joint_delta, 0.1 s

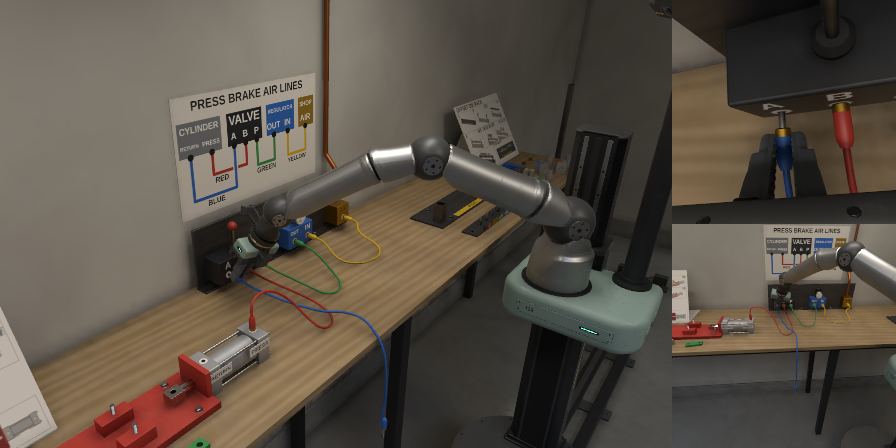R joints 47 60 -6 58 -8 32 51, 524 -631 907, 21 -49 -85, -97 0 -24, 12. Torso joints 526. Camera 1304 293 1598, -71 -56 -42, -62 78 2

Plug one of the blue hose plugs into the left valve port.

R513525506449502518486488
